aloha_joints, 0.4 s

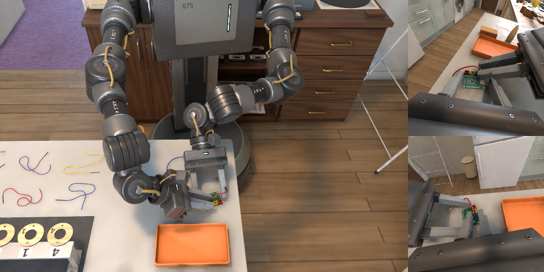R joints 90 15 -100 32 -55 59 -145, 717 -125 27, 2 82 -58, 100 -1 1, 14. L joints 72 -9 -71 68 -49 -75 -62, 693 -110 15, 84 -3 -54, -4 -100 0, 59. Torso joints 529. Camera 1171 -243 773, -66 16 -73, 21 98 2
[1.254, -0.160, -1.231, 1.194, -0.860, -1.307, -1.086, 0.53, 1.576, 0.265, -1.753, 0.552, -0.966, 1.030, -2.522, 0.13, 0.529]

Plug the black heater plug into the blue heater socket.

[1.169, -0.186, -1.056, 1.307, -1.030, -1.482, -1.070, 0.51, 1.628, 0.310, -1.807, 0.570, -0.975, 1.095, -2.518, 0.13, 0.529]
